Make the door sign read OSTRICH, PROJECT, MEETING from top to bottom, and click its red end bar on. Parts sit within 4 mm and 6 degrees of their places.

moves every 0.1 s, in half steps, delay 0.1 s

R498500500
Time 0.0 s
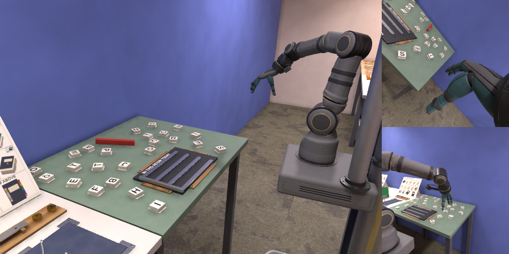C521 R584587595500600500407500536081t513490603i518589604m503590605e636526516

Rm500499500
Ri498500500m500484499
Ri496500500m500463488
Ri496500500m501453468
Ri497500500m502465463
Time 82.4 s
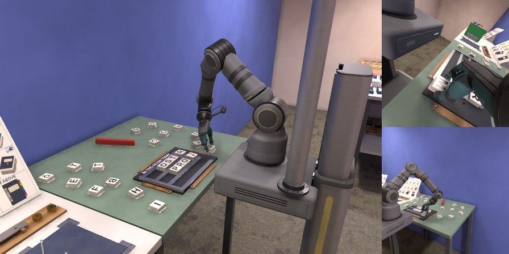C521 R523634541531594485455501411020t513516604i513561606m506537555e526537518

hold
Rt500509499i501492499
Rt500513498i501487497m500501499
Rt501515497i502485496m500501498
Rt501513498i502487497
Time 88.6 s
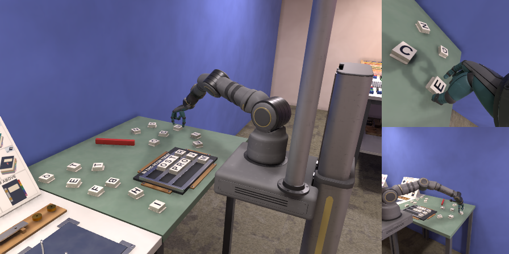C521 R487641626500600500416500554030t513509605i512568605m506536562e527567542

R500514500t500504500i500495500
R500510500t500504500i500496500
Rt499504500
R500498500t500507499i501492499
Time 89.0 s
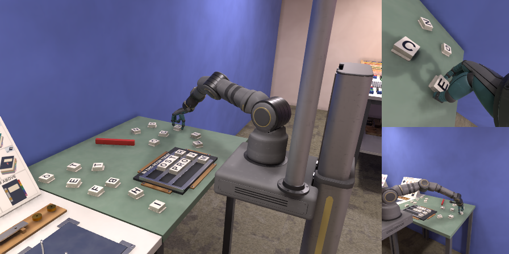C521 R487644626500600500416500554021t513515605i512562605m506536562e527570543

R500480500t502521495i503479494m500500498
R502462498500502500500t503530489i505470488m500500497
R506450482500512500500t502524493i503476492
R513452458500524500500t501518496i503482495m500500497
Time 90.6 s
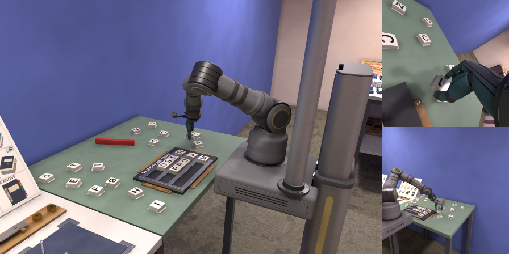C521 R502634566499600498516502599019t513517604i512560605m506537555e512558466

R550510403502550498500t501514497i502486497
R543516429500534498500t501511498i502490498
R526514461500518498500t501508499i501492499
Rt500506499i501494499
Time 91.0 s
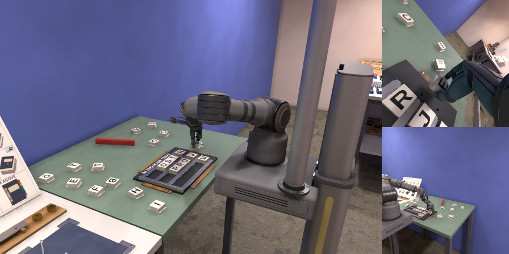C521 R510636550499600500543500590019t513517604i513560605m506537553e519566452

Rt500504499i500495499m500500501
Ri500496499m500500502
Rt500503500i500497500m500500503
Rt501507499i501494499m500500503
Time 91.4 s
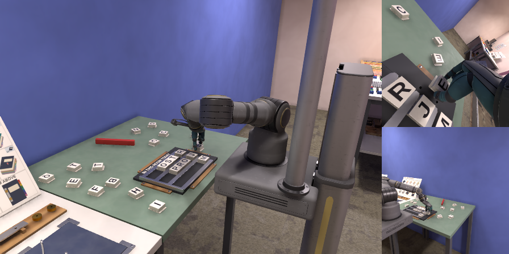C521 R511636549500600500544500590021t513516604i512560605m506537555e519566452

Rt501511499i502490498m500500501
Rm500500499
R498500502t500508499i501492498m500500498
Rt500507499i500493499m500500498
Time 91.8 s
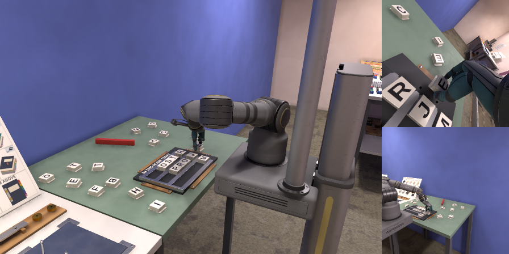C521 R511636549500600500544500590020t513516605i513560605m506537556e519566452

Rt500505499i500495499
R500500502m500500501
Rt501504499i501496499
Ri501495499m500500502
R500506502t501508499i501492499
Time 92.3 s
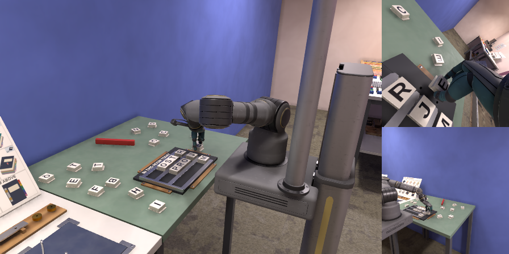C521 R511636549500600500544500590021t513516604i513561605m506537556e519566452

R501520504t500512498i501488498m499500500
R499532504t500507499i501493499m500500499
R498532502t500501500i500500499
R497522497t500499500i500502500
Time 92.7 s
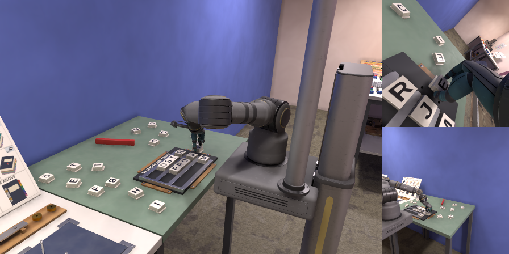C521 R511640549500600500544500590020t513516604i513560605m505537556e518568453

R494510491t500498500i500502500
R490502482t500497500i500502500
R486498472t500496500i500502500m500500501e520512471
R481498463t500495500i500506500m500500503
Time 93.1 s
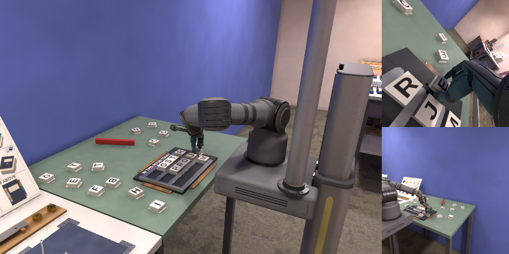C521 R510642547500600500544500590024t513514604i513563605m506537555e519569451

R478498458m500499504
R478500456m500500505
R476500456
R481500463
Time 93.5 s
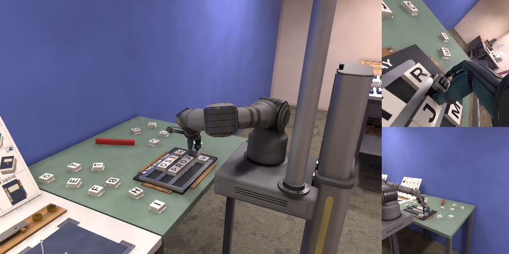C521 R507642541500600500544500590030t513510604i512568605m506536559e523570446

R487500478m499500501
hold
Rm500500501
hold
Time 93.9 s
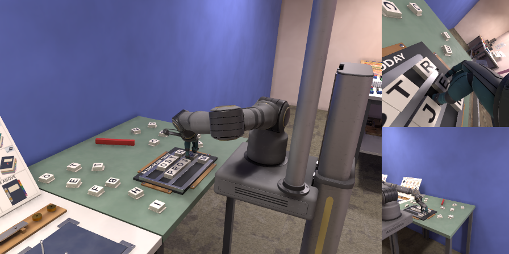C521 R504642536500600500544500590031t513509604i512569605m505537562e526571443

hold
R500480502
R499462506
R495454526500502500500
R493462553500504500500
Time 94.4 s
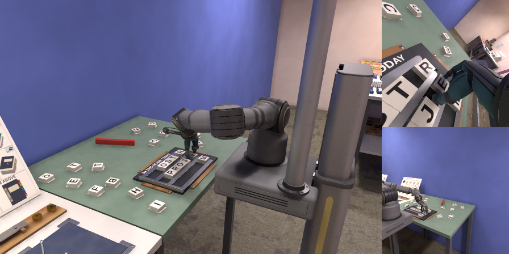C521 R504639536500600500544500590031t513509604i513569605m505537562e526570443

R497476595500508500500e437498565
R506488628500512500500e418504598
R519496649500514500500e413506624
R527500658500514500500e422506636
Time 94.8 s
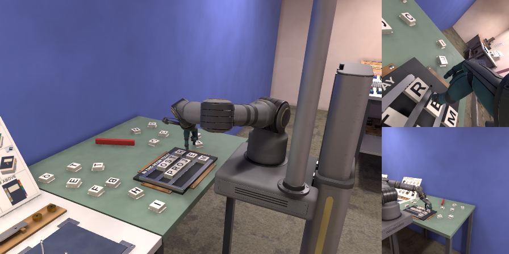C521 R504634552500600500549500587031t513509604i513569605m505537562e514569458

R528502660500514502500
R524502661502514502500
R520510662502514502500
R517518656502514500500
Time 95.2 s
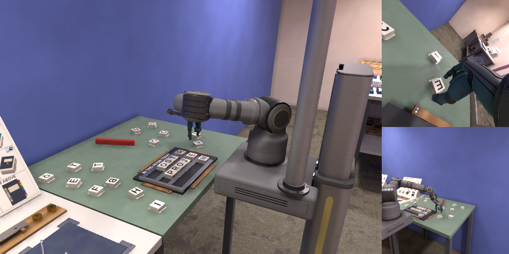C521 R507634575500600499555501583031t513509604i513569605m505537562e505570477

R514528628502512500500
R510530592e502534590
R505524550502504502500e503526549
R501512522e501516524
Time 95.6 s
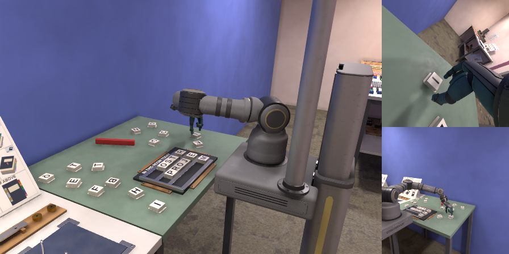C521 R510638599501600500561500579031t513509604i513569605m505537562e503576501

hold
hold
R500500500
R500502500
R500512500
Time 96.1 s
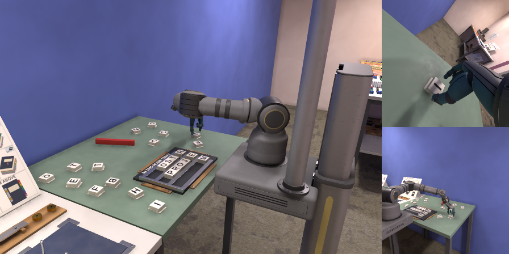C521 R510639601500600500562500579031t513509604i513569605m505537562e503576502

R498522500498500500500t499503500i500497500
R498526500t499505500i500495500
R500522500t500505500i500495500
R500514500t500505500i500495500
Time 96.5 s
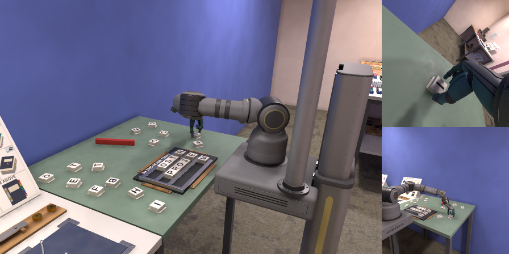C521 R510643601500600500562500579026t512512604i513565605m505537562e503578503

R500508500t500504500i500496500
Rt500499500i500499500
R500498500t501511498i502488498m500500499
R500480502t502525493i503475492m500500497
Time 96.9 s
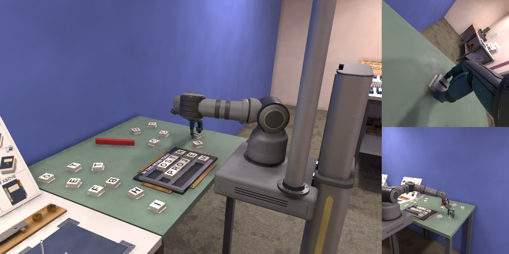C521 R510644601500600500562500579022t513515604i513562605m506537562e503578503

R500462498t504535487i505467486
R496452480500498502500t503529490i504472489m500500497
R490454455500494500500t502525493i504476492m500500497
R479460417500488500500t501519496i502481495e498470408
